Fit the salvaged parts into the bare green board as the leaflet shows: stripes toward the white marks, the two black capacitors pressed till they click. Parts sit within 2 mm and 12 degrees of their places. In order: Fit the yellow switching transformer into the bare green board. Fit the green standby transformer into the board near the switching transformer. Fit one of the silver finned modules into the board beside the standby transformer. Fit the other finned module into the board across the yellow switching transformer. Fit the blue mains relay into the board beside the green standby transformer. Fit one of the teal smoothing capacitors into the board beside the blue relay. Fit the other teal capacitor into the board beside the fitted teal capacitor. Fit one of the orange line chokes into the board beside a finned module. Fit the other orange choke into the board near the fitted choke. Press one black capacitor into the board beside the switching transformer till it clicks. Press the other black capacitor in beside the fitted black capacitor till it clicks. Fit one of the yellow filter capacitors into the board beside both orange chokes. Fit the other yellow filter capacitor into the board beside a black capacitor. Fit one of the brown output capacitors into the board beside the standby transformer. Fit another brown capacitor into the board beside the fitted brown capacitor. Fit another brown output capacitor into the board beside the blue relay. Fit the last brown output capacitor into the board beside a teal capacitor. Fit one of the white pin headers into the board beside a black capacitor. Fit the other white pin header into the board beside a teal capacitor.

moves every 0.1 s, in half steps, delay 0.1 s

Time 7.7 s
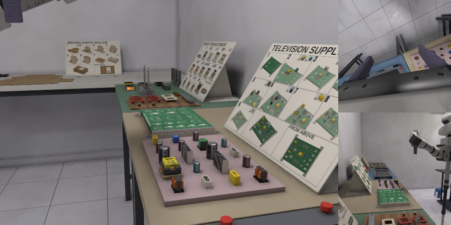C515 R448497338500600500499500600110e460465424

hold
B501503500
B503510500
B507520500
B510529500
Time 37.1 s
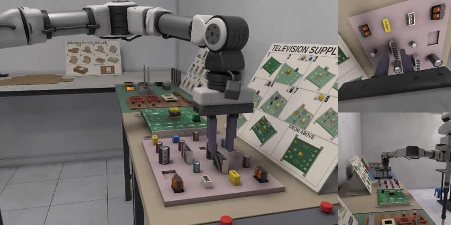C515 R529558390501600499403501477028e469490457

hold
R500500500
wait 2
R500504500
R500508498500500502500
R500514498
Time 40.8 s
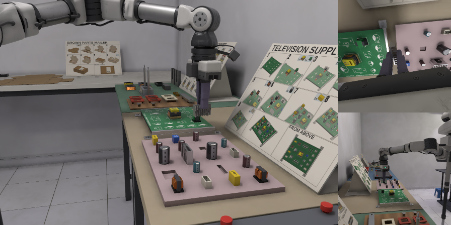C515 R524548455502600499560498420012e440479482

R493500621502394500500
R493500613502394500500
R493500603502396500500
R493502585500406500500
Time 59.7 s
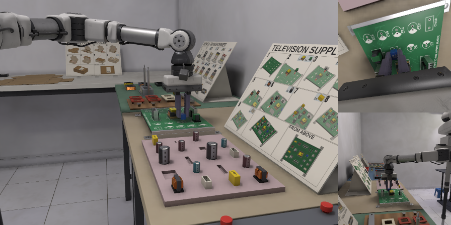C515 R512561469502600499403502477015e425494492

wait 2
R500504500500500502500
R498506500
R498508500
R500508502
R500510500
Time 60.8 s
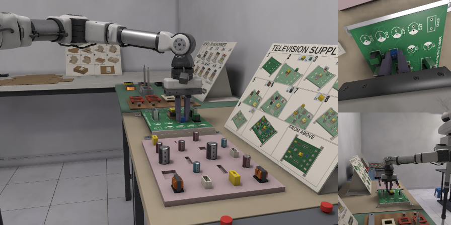C515 R512564470501600499403501477015e425495492

hold
R500502500500500502510
R500502500500500502509
hold
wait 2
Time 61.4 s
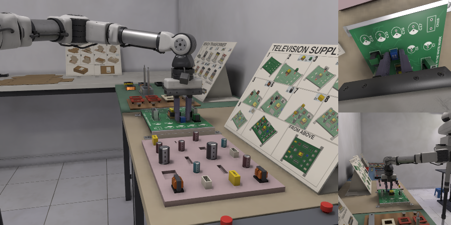C515 R512564470501600498403500477024e425496492

hold
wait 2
R500488500
R502472498
R507456489
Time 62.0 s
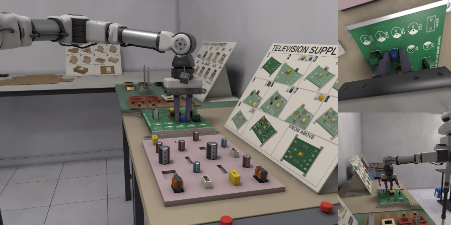C515 R512562469501600498403500477024e425494492

R514452474500500498503
R527466447
R541484421
R554498398
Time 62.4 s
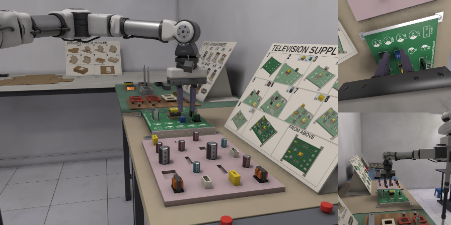C515 R517555460501600499403501477027e432491489

R561500387
R560502382502502500500
R556502388
R549500402
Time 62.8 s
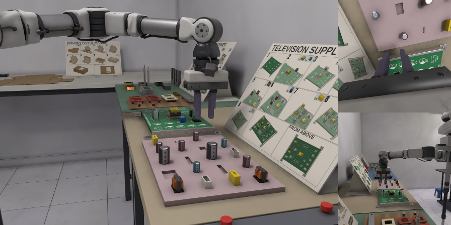C515 R530555435501600499402500478027e449491479

R541502419
R530510441
R522520458
R514520476
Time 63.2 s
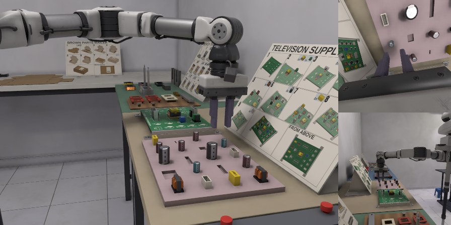C515 R536556424501600499403500478027e459492470

R505516489500500500500
hold
R500502500
hold
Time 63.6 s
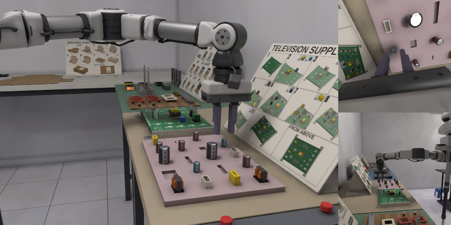C515 R536559423501600499403500478027e460493469

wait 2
R502508500
R502518500e497518503
R502528500
R500530500498498500500
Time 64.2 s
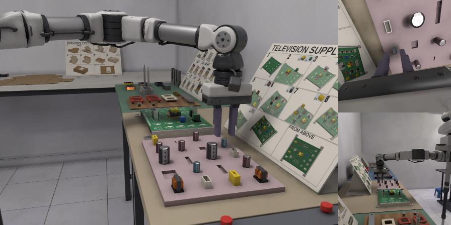C515 R537561423501600499403501478027e460496469

R500528500
R500518500500500498500
R500510498
hold
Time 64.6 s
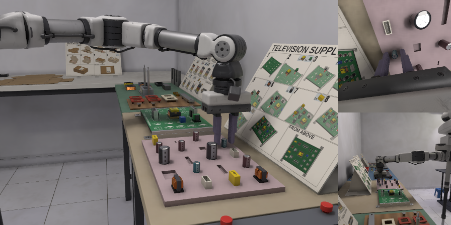C515 R537566423502600499403501477027e460498470

R500500500
R500498502500500500473
hold
R500500500
hold
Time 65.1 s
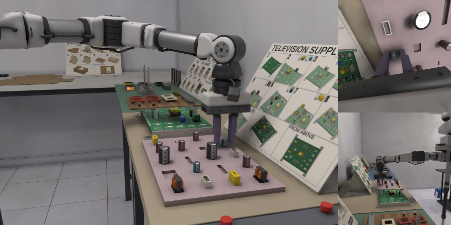C515 R537565423502600499403501477023e460498470

hold
hold
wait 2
R500490500
R500478500
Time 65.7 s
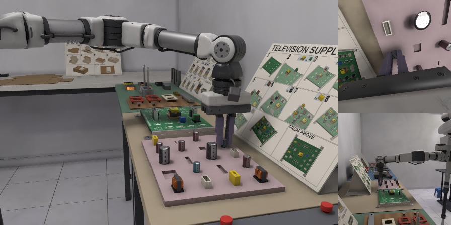C515 R537565423501600499403501477012e460497470

R500454502
R499438504
R491438514
R479454528
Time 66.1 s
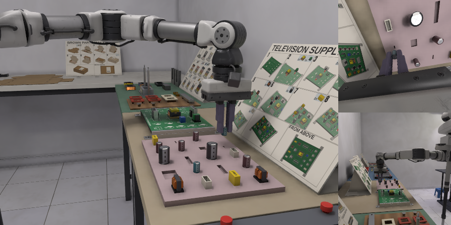C515 R536555424502600499403502477012e459492471

R459474552
R445488571
R432498589
R427498596
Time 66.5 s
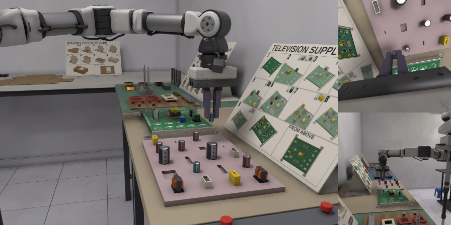C515 R526551437502600499403502477012e447489480

R424500598
R425498596
R431500587
R439500576
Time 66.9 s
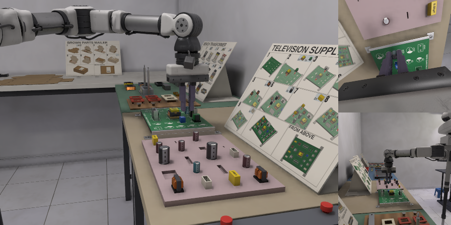C515 R511551456502600499403502477012e427489491

R451502561
R462506549
R476520532
R485534519
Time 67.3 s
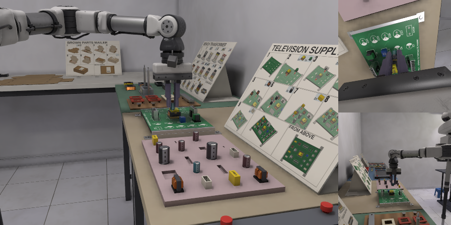C515 R503553466502600500403501477012e417489494

R492540508
R495536503
R500526502
R502514500
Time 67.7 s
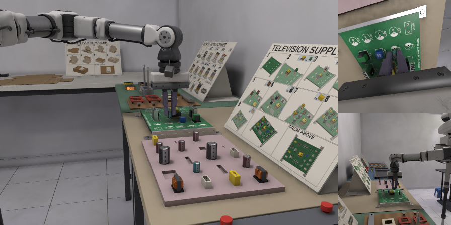C515 R502560467501600500403501477012e416492494

R500506500
hold
hold
hold
hold
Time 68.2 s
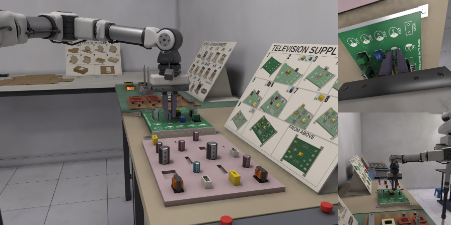C515 R502561467501600500403501477012e416493494

R500504500
R500508500500500502500
R500510500
R500510500
R500510500
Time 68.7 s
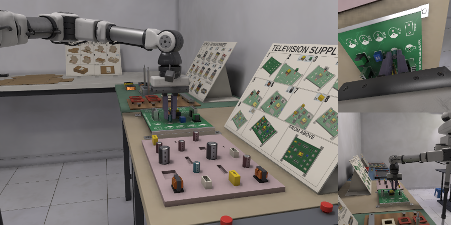C515 R502563467500600499403500477012e417494494

R500508500
R500506500
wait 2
R500504500500500500510
R500504500500500500508e500510500
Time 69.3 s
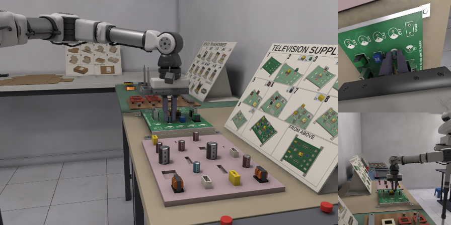C515 R502563467501600499403501477012e417494494

hold
hold
hold
hold
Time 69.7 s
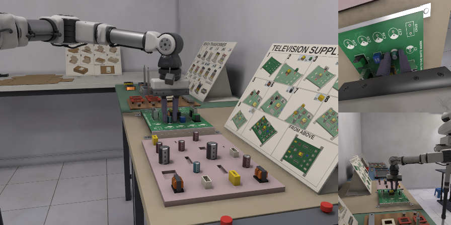C515 R502564467501600500403501477020e417495494

hold
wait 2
R500488500
R500476498
R502462490
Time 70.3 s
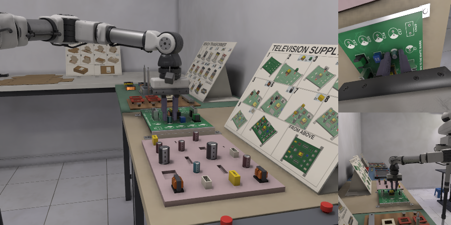C515 R502561467501600499403501477020e417494494

R505456479500500500507
R509464453
R512480429
R516494401
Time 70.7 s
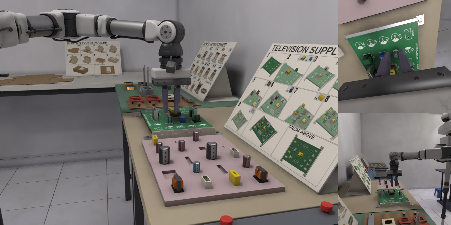C515 R503555458501600500403501477027e421490493

R520498388
R522500378
R522500376
R523500374
